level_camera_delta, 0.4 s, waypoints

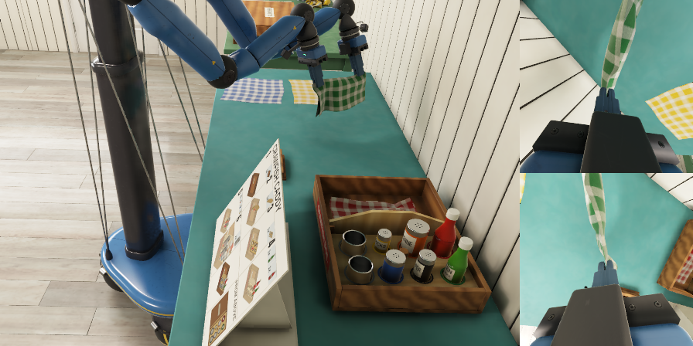R 217 590 1400, 32 94 -9, 53 -25 -81, 2. L 372 588 1504, 34 92 -21, -51 37 78, 2. Base. Camera 799, 2 57 82, 100 -4 0

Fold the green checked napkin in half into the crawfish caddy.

R500500504499500500503 L500501504499500500503 B504483466
